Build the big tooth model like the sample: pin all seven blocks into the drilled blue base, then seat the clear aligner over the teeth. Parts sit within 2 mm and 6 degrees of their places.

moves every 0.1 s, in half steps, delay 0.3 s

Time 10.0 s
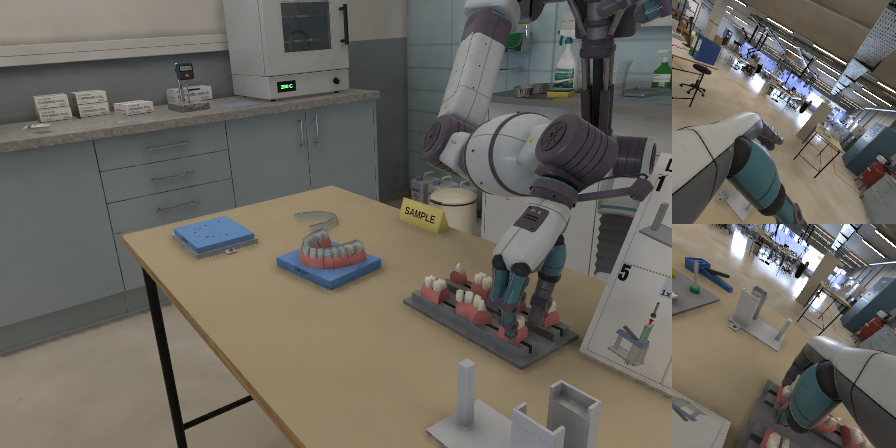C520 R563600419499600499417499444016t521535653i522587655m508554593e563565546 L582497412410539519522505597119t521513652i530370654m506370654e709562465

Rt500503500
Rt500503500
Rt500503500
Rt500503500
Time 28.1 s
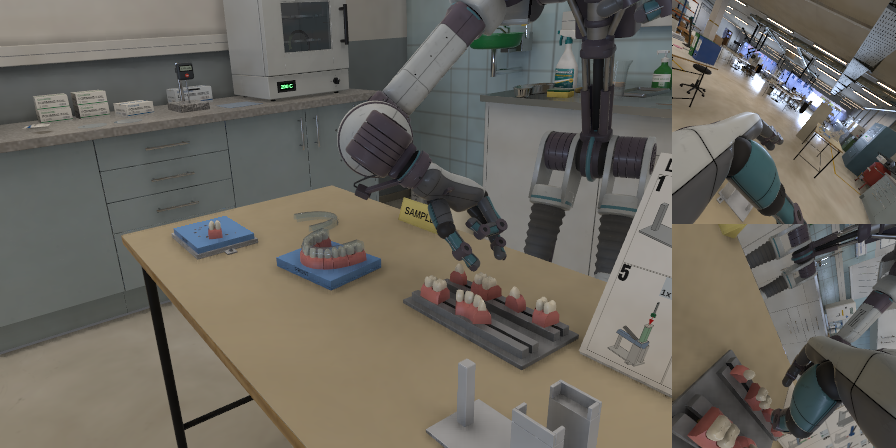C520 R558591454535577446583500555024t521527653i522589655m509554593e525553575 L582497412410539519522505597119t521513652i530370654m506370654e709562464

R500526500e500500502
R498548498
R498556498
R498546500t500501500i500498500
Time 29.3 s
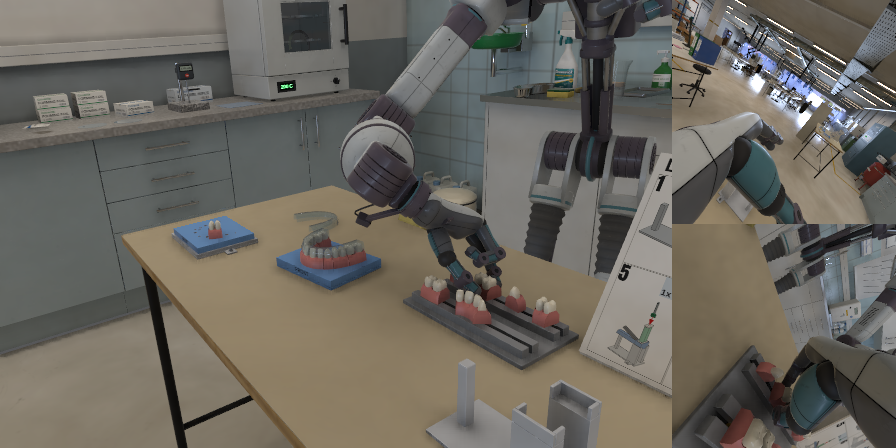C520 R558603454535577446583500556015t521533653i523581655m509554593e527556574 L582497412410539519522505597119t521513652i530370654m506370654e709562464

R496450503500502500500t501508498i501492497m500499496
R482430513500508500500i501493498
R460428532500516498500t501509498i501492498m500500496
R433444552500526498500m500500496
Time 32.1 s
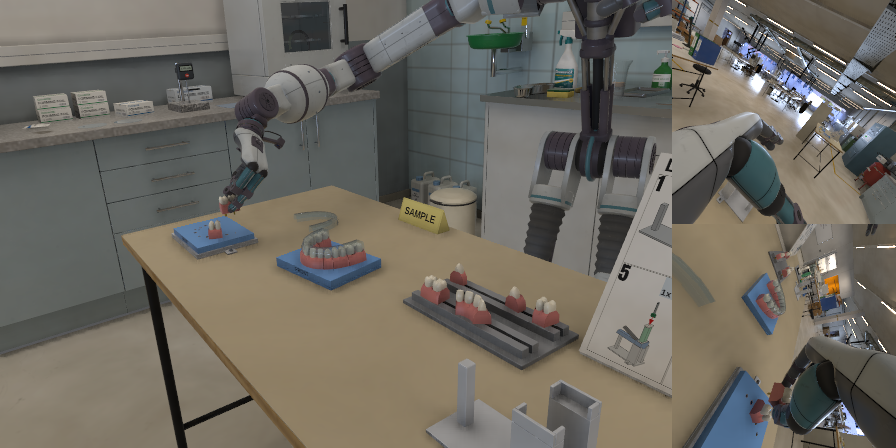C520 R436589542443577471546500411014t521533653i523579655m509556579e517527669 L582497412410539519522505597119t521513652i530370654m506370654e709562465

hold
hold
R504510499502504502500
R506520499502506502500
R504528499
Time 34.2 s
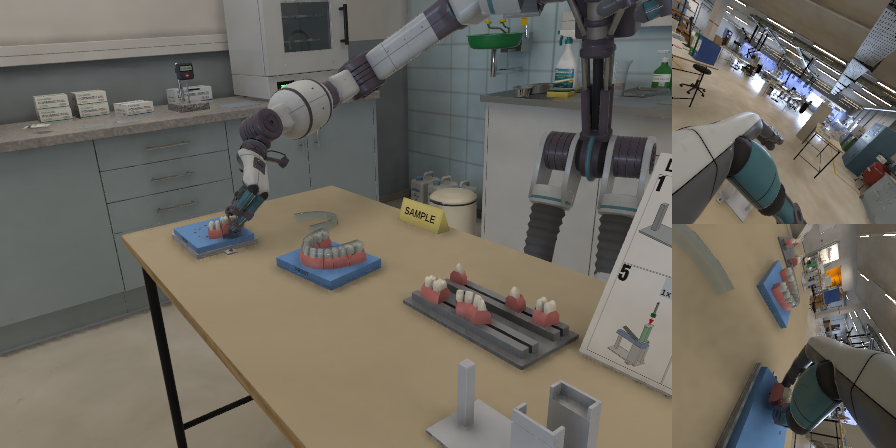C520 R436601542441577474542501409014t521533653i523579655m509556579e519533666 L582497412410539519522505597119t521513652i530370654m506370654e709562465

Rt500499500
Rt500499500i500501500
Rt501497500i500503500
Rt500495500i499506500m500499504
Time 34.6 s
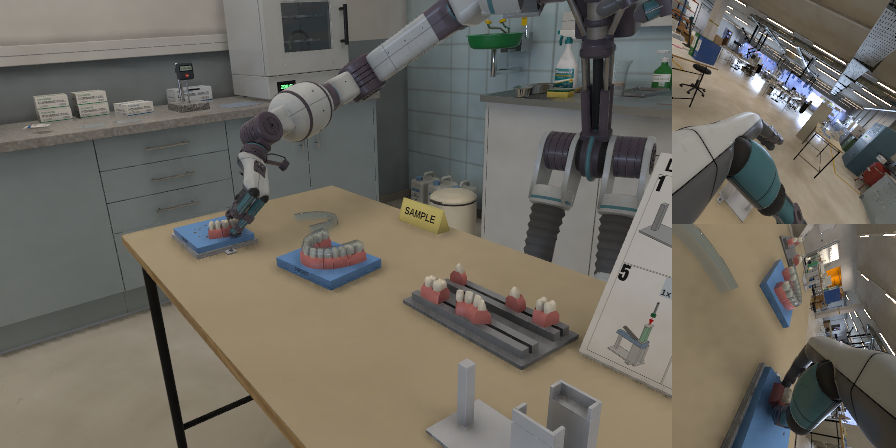C520 R436602542441577474542501409016t521532653i523581654m509556579e519534666 L582497412410539519522505597119t521513652i530370654m506370654e709562465

Rt500497500m500500507
Rt500499500m500500507
R500496500m500500508
R500474500m500500503
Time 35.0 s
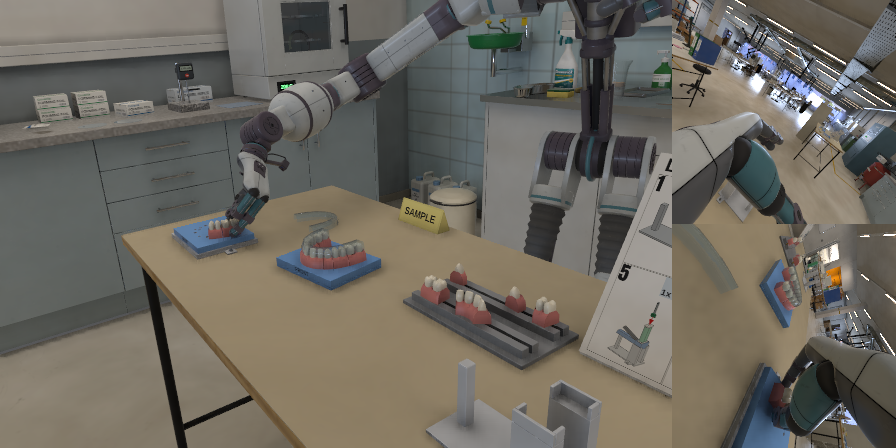C520 R436602542441577474542501409020t521529653i523584655m509555580e519534666 L582497412410539519522505597119t521513652i530370654m506370654e709562465

R502450498i500501500m500500503
R516432487500494500500m499500503
R537430474500488500500
R562446452500478500500m500500502e486480498
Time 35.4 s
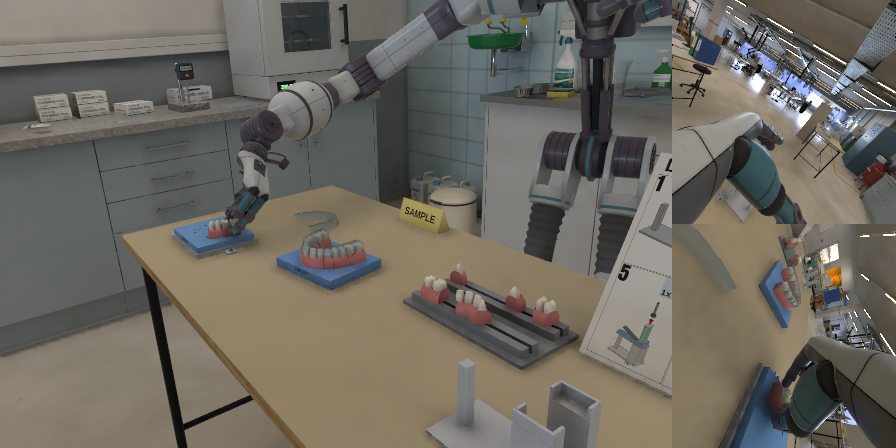C520 R436600542441577474542501409023t521528653i522587655m509555589e519533667 L582497412410539519522505597119t521513652i530370654m506370654e709562465

R585470433500468500500m500500502
R598488423500464498500
R603496418500462498500
R605500416500460498500t500499500
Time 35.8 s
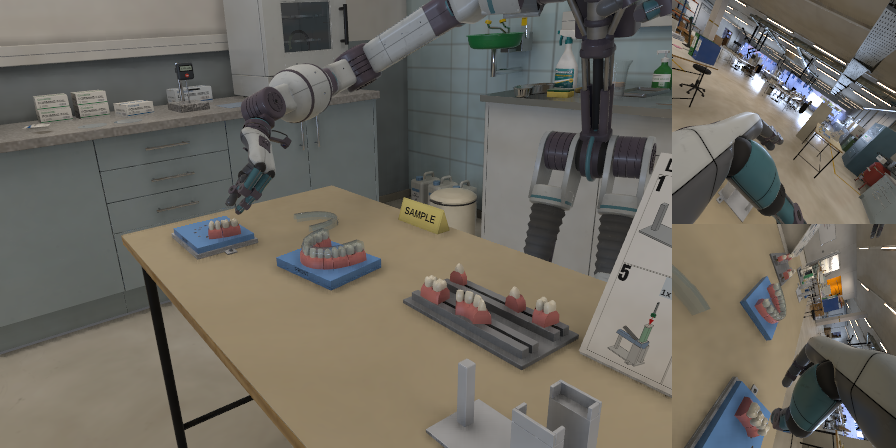C520 R444586536443576469550502413023t521528653i522589655m508555591e516527668 L582497412410539519522505597119t521513652i530370654m506370654e709562465

R605500416500460498500
R605500416498462500500
R605502416500462498500
R605500418500460498500
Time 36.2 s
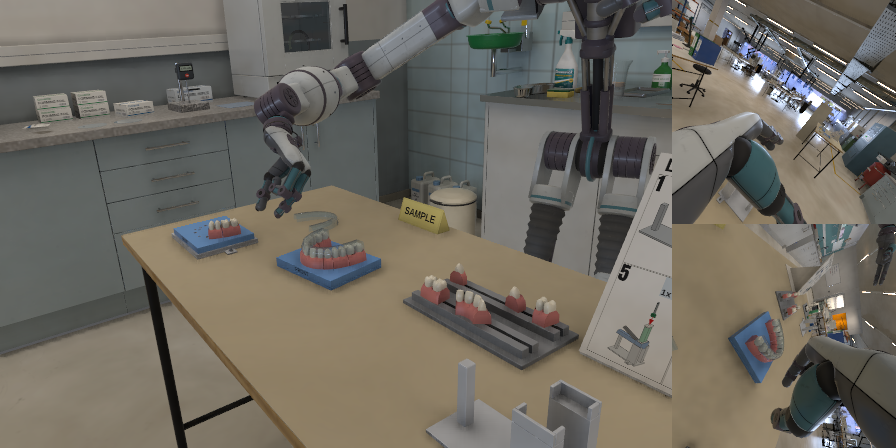C520 R465585518454577455572502430023t521528653i522589655m508554593e515534660 L582497412410539519522505597119t521513652i530370654m506370654e709562464

R603498416500460498500e495532416
R603500416500462498500
R603500416500462500500
R605502416502462500500
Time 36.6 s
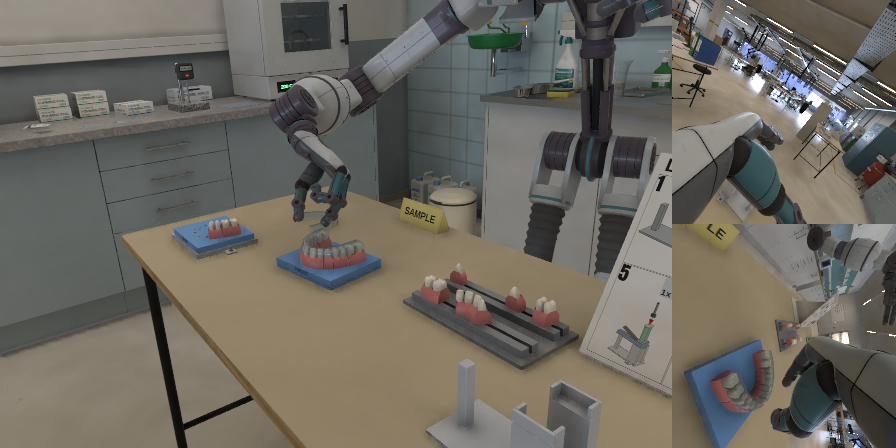C520 R489585499469576443589501454024t521527653i522589655m508554593e515543645 L582497412410539519522505597119t521513652i530370654m506370654e709562464

R603500416502462500500
R603498416500462498500
R603500416500462498500
R602500414502462500500
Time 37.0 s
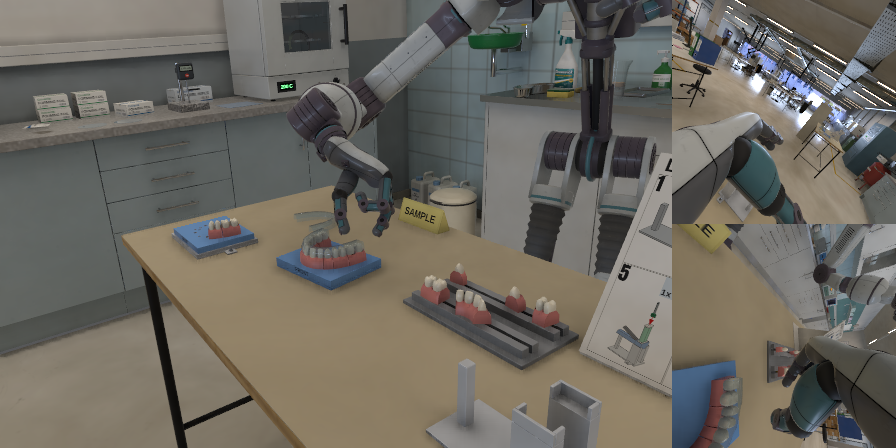C520 R512585481486576437598501481024t521527653i522589655m508554593e515549624 L582497412410539519522505597119t521513652i530370654m506370654e709562464

R602500414502462500500e520500376
R602500414500462500500e526494375
R602500414500462500500e533492372
R602500414502462500500e541488370
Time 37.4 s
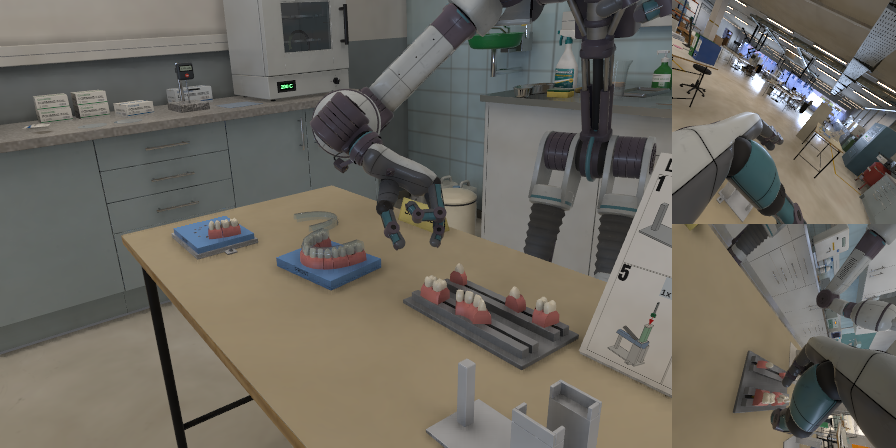C520 R534585462505576436600501509024t521527653i522589655m508554593e518554599 L582497412410539519522505597119t521513652i530370654m506370654e709562464

R599504418502464500500e548482374
R586510426500470500500e548480390
R570518441500476500500
R545526463500484502500
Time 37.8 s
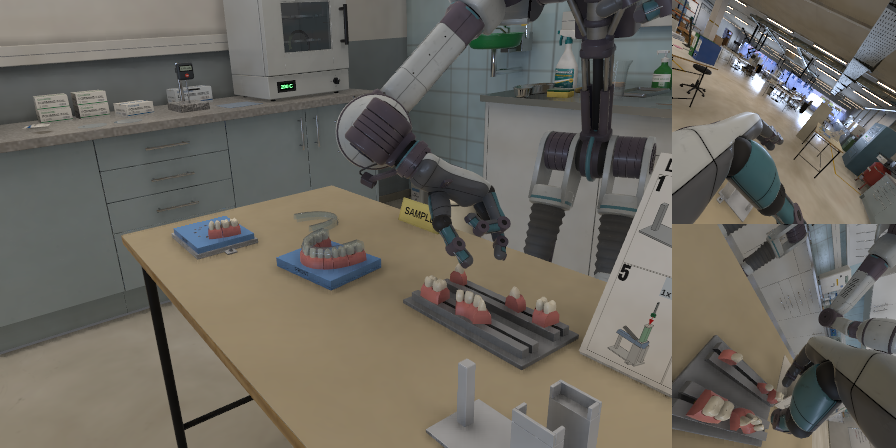C520 R557585443524576440593500537024t521527653i522589655m508554593e525552572 L582497412410539519522505597119t521513652i530370654m506370654e709562464

R522526483500492502500
R505516495
R500506500
hold
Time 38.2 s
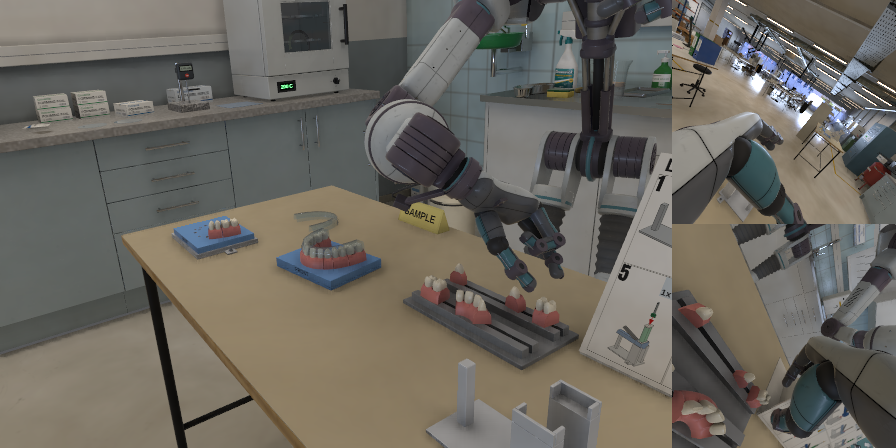C520 R573589430535576446584500555024t521527653i522589655m508554593e534548552 L582497412410539519522505597119t521513652i530370654m506370654e709562465

hold
R502524500
R500546500
R500554500
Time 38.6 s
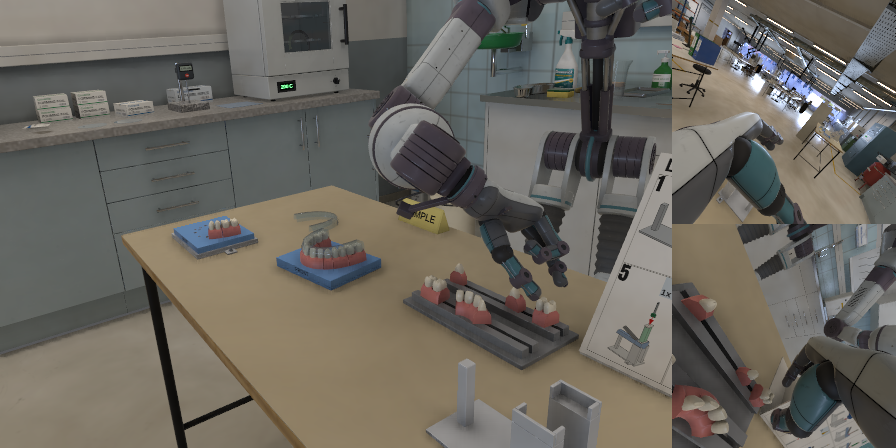C520 R574591430536576446583500555024t521527653i522589655m508554593e535549551 L582497412410539519522505597119t521513652i530370654m506370654e709562464

R500544498t500502500i500497500
R500528500t500505500i500494500
R500512502t500505500
Rt500505500i501494500
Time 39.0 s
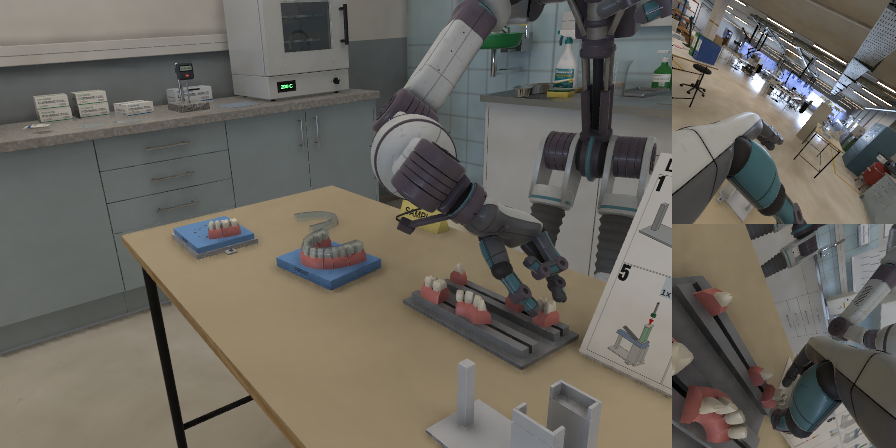C520 R574599430536576446583500555024t521527653i522589655m508554593e538551550 L582497412410539519522505597119t521513652i530370654m506370654e709562465

Rt500504500i501494500
Rt500504500i501494500
Rt500499500i500498500
R500496500t500503499i500496499m500500499
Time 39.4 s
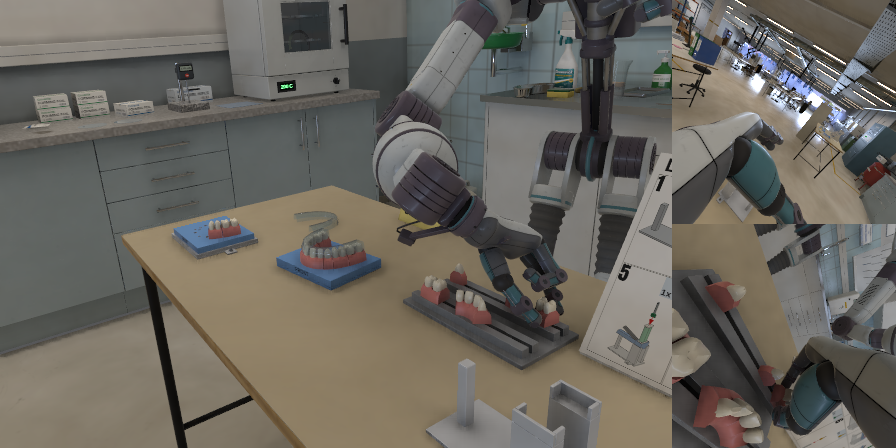C520 R574603430536576446583500555016t521532653i523583655m508555593e539552550 L582497412410539519522505597119t521513652i530370654m506370654e709562464

R500476500t501507498i501493498m500499496
R498452500500502500500t501509498i501492498
R486430512500510500500t501509498i501491498m500500496
R472426526500522500500m500500496e456500555
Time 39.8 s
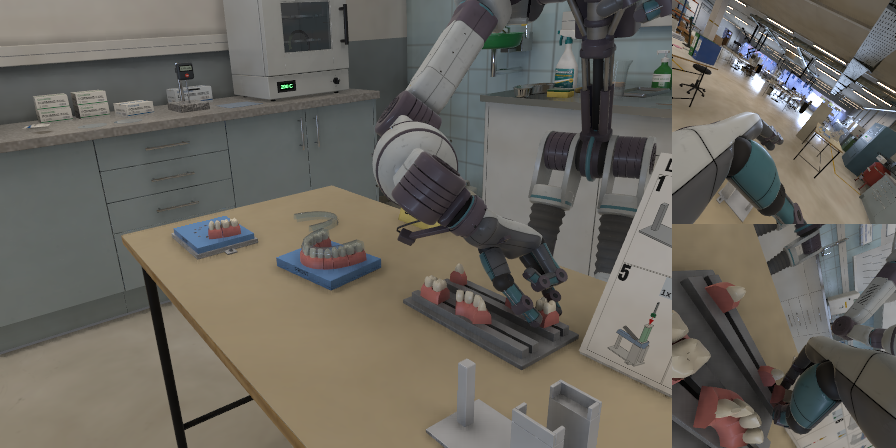C520 R574602430535577446583500555014t521533653i523579655m508555593e539552550 L582497412410539519522505597119t521513652i530370654m506370654e709562465

R452444546500540498500m500500496e447514593
R438468558500552498500m500500496
R429488565498558498500
R429496563498560498500m500500496
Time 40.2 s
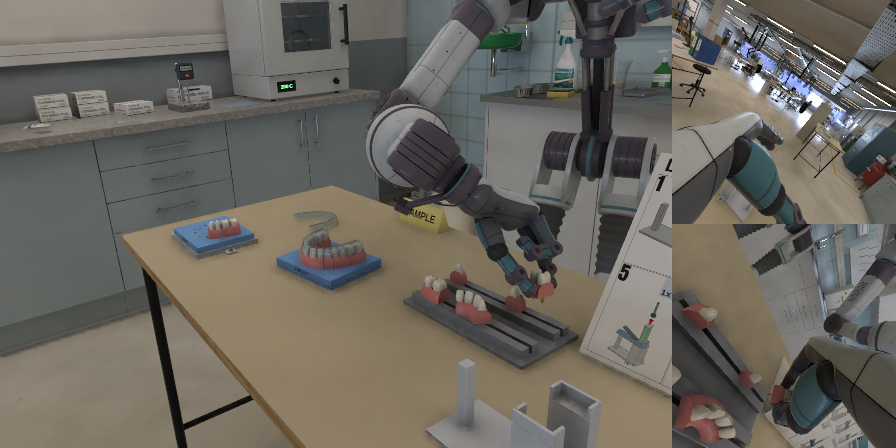C520 R571589432530577444588501548012t521534653i523578655m508554588e533551556 L582497412410539519522505597119t521513652i530370654m506370654e709562465

R430500561498560498500
R430500559498558498500m500500496
R430502561498558498500
R430502559498560500500m500501498
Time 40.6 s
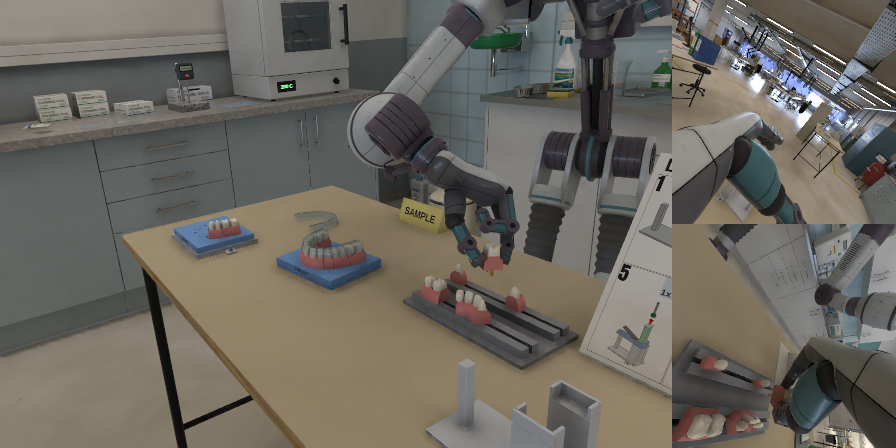C520 R555585445504577436600501508012t521534653i523578655m509554583e524556583 L582497412410539519522505597119t521513652i530370654m506370654e709562465

R430500559498560500500
R430500557500560500500e518520580
R430502557500560500500e530526568
R431502555500560502500e541532557
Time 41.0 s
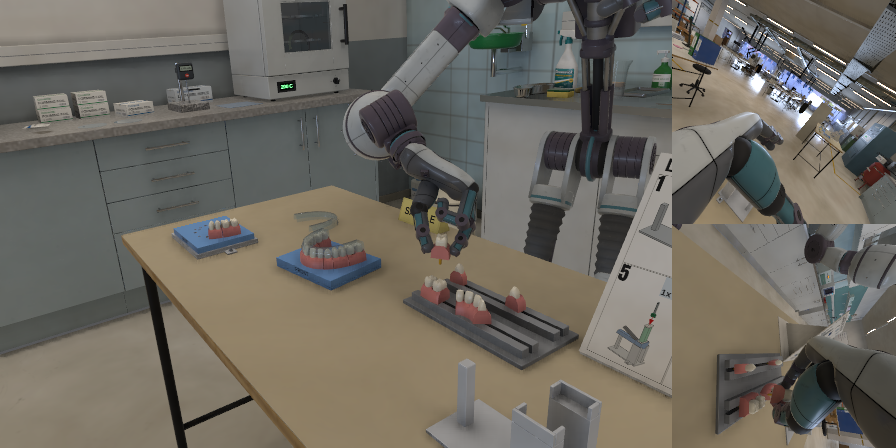C520 R539585458477577440593500464012t521534653i523578655m509555579e523559606 L582497412410539519522505597119t521513652i530370654m506370654e709562465

R427500553500560502500e547536544
R427502553500560502500e553540532
R427502553500560502500e558542520
R427500553501562504500
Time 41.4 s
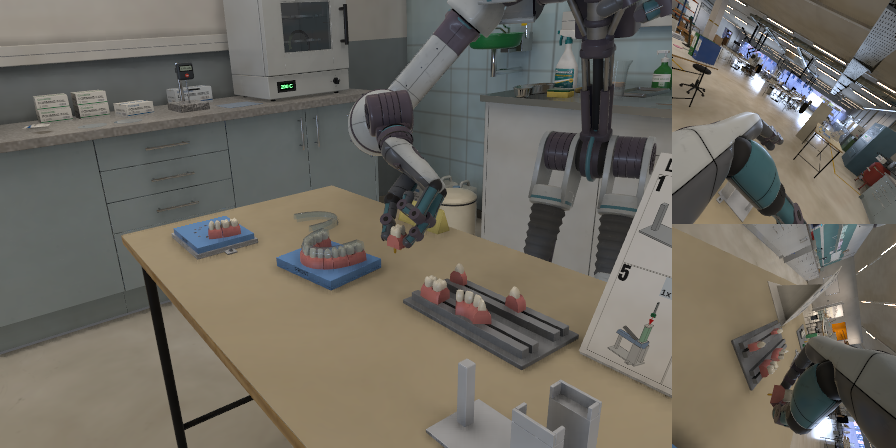C520 R523585471454577456569500427012t521534653i523578655m509555579e528564621 L582497412410539519522505597119t521513652i530370654m506370654e709562464

R425502554501562504500
R423502552502562502500
R423502552502562502500
R423502552502562502500
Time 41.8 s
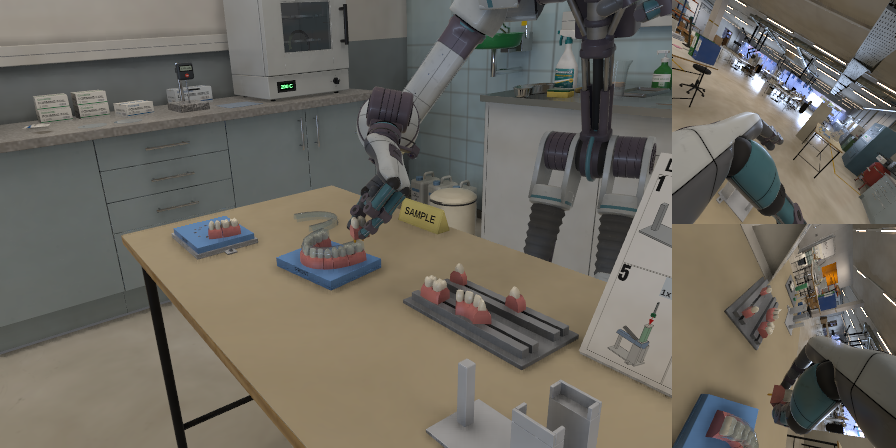C520 R506585484440577480531499405012t521534653i523578655m509555579e539572626 L582497412410539519522505597119t521513652i530370654m506370654e709562464

R423504552502560502500
R423500552502560502500
R421502552502562502500
R421502552502562502500
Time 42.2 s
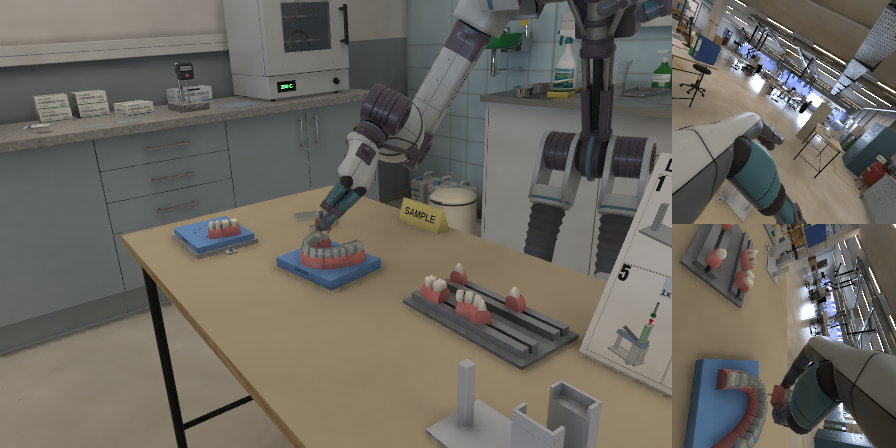C520 R489585497437578508487500401012t521534653i523578655m509555579e549578622 L582497412410539519522505597119t521513652i530370654m506370654e709562464

R421502552504560501500
R419500553504560501500
R419502553504562501500
R419502553502562500500
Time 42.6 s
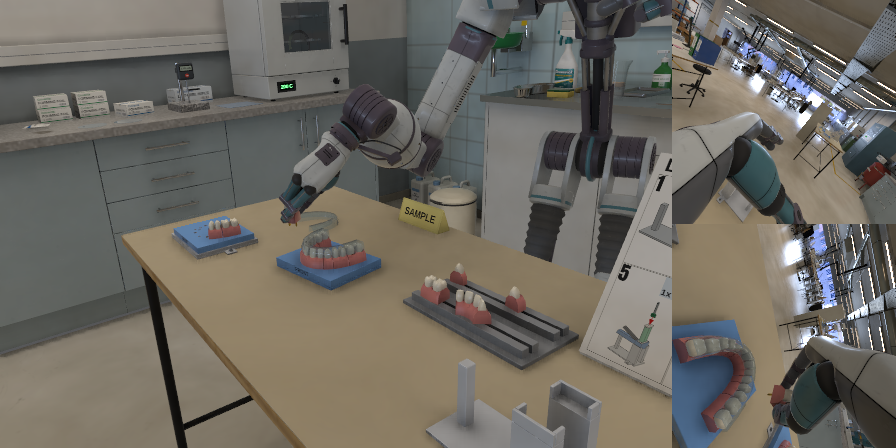C520 R473585511447578534445499416012t521534653i523578655m509555579e553581613 L582497412410539519522505597119t521513652i530370654m506370654e709562464

R417500555502560500500
R417500555502560500500
R417500555502560500500
R417500555502558500500
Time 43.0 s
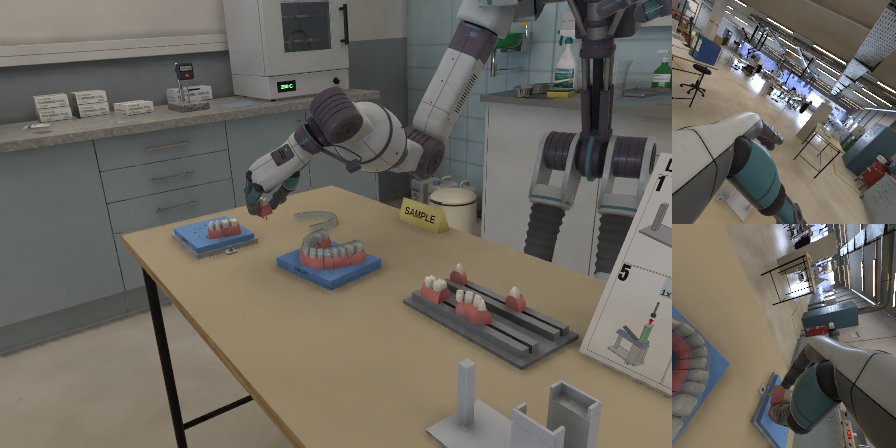C520 R456585524468577554414500449012t521534653i523578655m509555579e551579599 L582497412410539519522505597119t521513652i530370654m506370654e709562464

R416500557502558500500
R416502559502560500500e433436447
R416502559502560500500e428424448
R418502559502558500500e426412450
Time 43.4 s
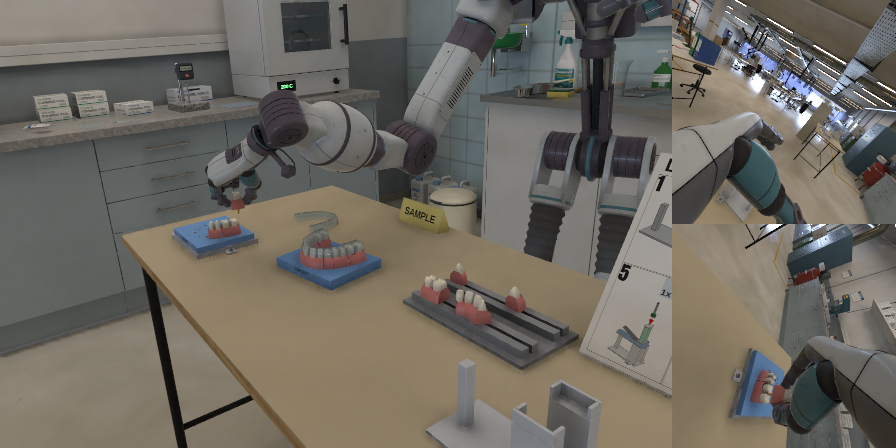C520 R439585537495578563400501491012t521534653i523578655m509555579e542571586 L582497412410539519522505597119t521513652i530370654m506370654e709562464

R429508551500550500500
R442514543500540500500
R464522528500526500500
R482520513500514500500
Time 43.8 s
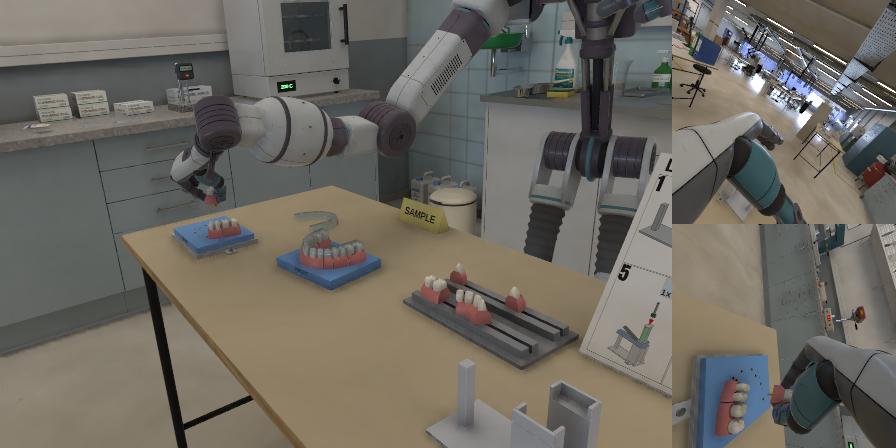C520 R423586550523577560406501535012t521534653i523578655m509555579e526555575 L582497412410539519522505597119t521513652i530370654m506370654e709562464

R494516503
hold
R502502498498500500500
R502502500
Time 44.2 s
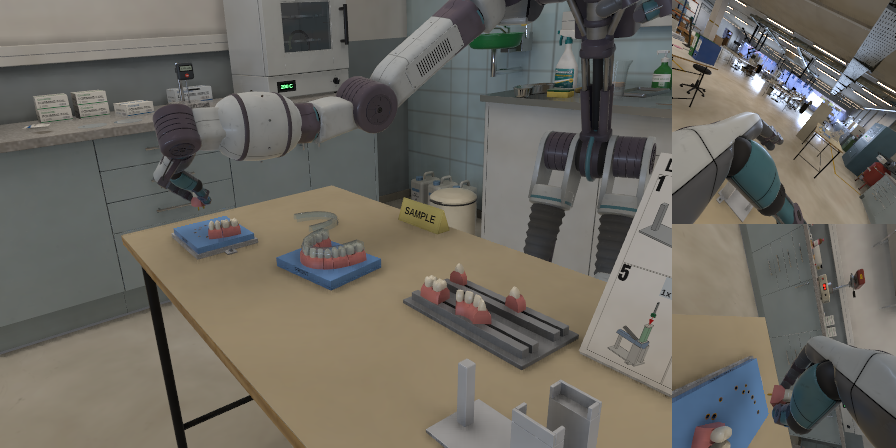C520 R414590557536577553417501555012t521534653i523578655m509555579e517541570 L582497412410539519522505597119t521513652i530370654m506370654e709562464

hold
hold
R498516500502502502500
R498532500503504504500
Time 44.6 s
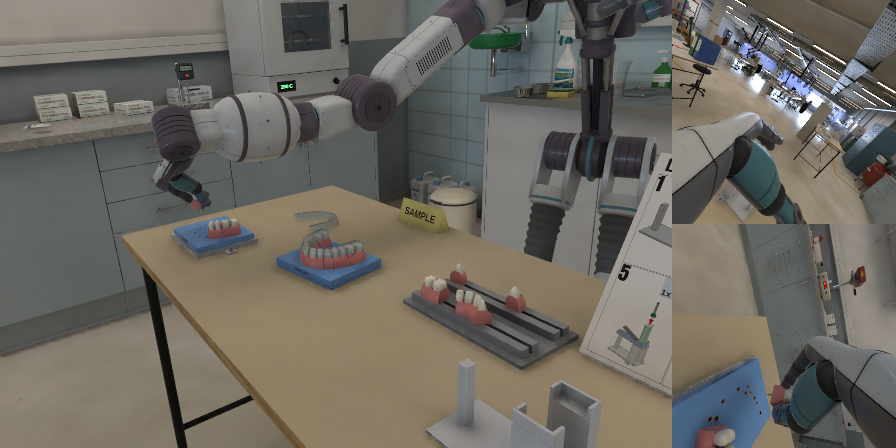C520 R414590556536577553417501556012t521534653i523578655m509555579e516540569 L582497412410539519522505597119t521513652i530370654m506370654e709562464

R500536500
R500530498
R500522498
R500516500
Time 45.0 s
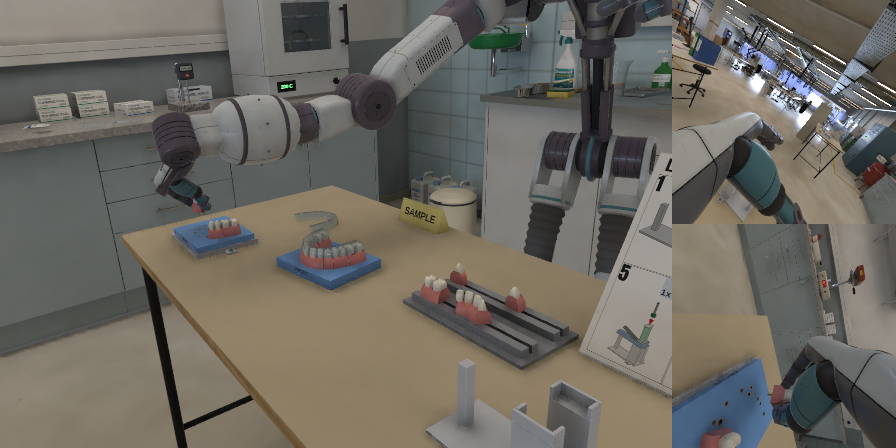C520 R414594557536577553418499557012t521534653i523578655m509555579e516539568 L582497412410539519522505597119t521513652i530370654m506370654e709562464

R500514500
R500512500
hold
hold
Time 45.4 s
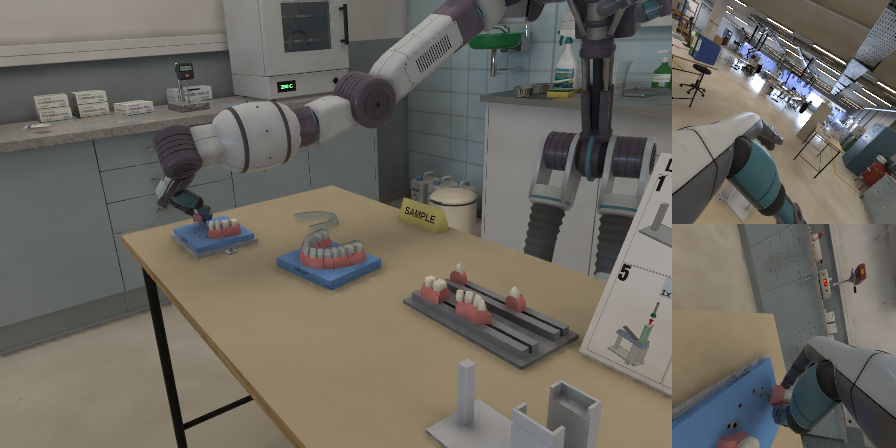C520 R414599557536577553418499557012t521534653i523578655m509555579e516538567 L582497412410539519522505597119t521513652i530370654m506370654e709562464

hold
R500510500
R500518500t501506499i501494498
Rt500502500i500498500
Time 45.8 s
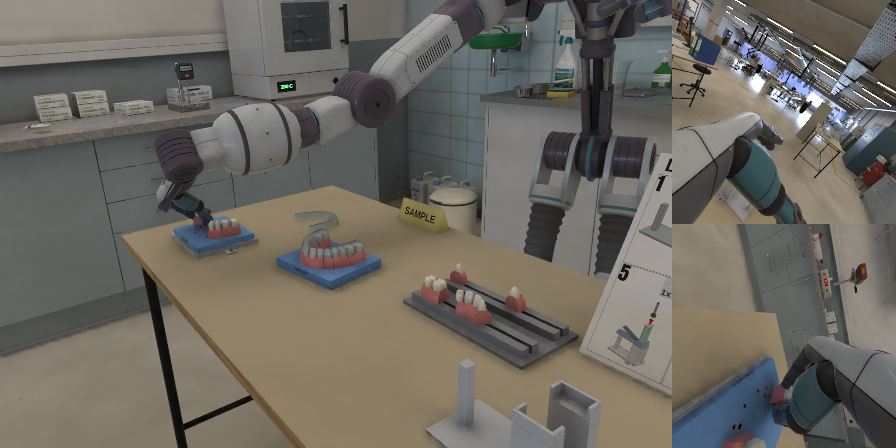C520 R414601557536577553418499557012t521534653i523578655m509555579e516538567 L582497412410539519522505597119t521513652i530370654m506370654e709562464

Rt500499500i500501500
hold
Rt500499500i500501500
Rt500499500
